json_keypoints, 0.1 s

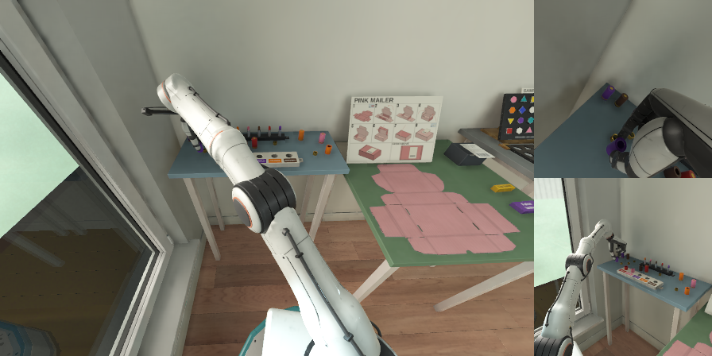R 680 552 74, 4 1 -100, 97 25 4, 9, tips 22 44 176, 22 86 178, 9 62 99, -14 57 88, -30 57 79. Base. Camera 24 170 515, 73 10 -67, 13 -99 0
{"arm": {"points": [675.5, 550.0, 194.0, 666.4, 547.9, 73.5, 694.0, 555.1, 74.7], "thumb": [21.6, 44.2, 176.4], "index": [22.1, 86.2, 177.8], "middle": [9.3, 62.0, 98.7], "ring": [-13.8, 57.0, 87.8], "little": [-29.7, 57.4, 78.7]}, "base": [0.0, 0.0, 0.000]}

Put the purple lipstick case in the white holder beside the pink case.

{"arm": {"points": [678.0, 503.7, 209.8, 672.7, 502.6, 89.5, 692.1, 507.6, 90.3], "thumb": [22.7, 55.8, 173.4], "index": [24.0, 75.2, 174.6], "middle": [9.3, 62.0, 94.7], "ring": [-13.8, 58.0, 83.8], "little": [-29.7, 58.4, 75.7]}}
